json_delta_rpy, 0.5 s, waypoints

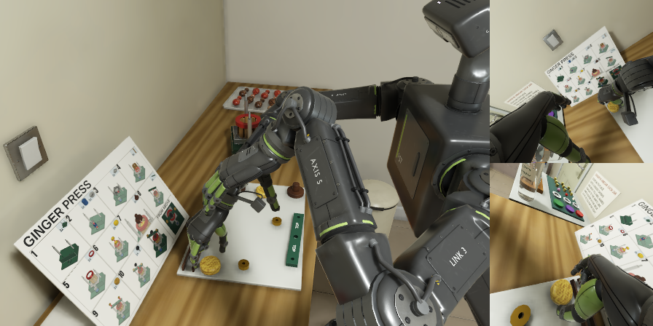R 548 97 55, 0 0 -100, 70 72 0, 43, tips 15 7 124, 15 86 125, 6 44 74, -10 40 66, -21 39 60. L 449 197 307, 0 0 -100, -100 0 0, 96, tips 15 12 123, 21 -106 124, 4 -106 125, -13 -107 122, -28 -104 102. Base. Camera 385 726 736, 9 -84 -54, -99 -11 -1

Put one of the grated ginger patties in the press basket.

{"right": {"position": {"x": -2.4, "y": -1.7, "z": -24.2}, "rotation": {"roll": 0.1, "pitch": 0.5, "yaw": 0.5}, "grip": 0.38, "thumb": {"thumb_x": 0.0, "thumb_y": 4.0, "thumb_z": 0.0}, "index": {"index_x": 0.0, "index_y": -5.0, "index_z": 0.0}, "middle": {"middle_x": 0.0, "middle_y": 0.0, "middle_z": -0.1}, "ring": {"ring_x": 0.4, "ring_y": 0.2, "ring_z": 0.3}, "little": {"little_x": 0.3, "little_y": 0.0, "little_z": -0.1}}, "left": {"position": {"x": 0.2, "y": 0.1, "z": -0.3}, "rotation": {"roll": 0.1, "pitch": -0.1, "yaw": 0.0}}}
